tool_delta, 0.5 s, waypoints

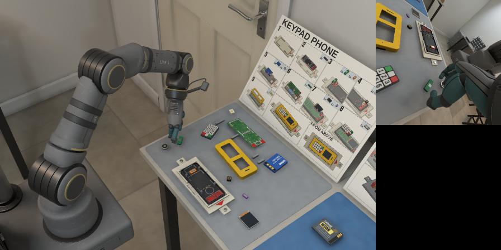R -59 967 909, 0 100 0, -24 0 -97, 21, tips 13 16 91, 14 63 92, 6 37 62. Base. Camera 1843, -2 71 70, 100 3 0

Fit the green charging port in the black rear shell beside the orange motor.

R506500521500500499501t500500500i500500500m500500500 B500500500
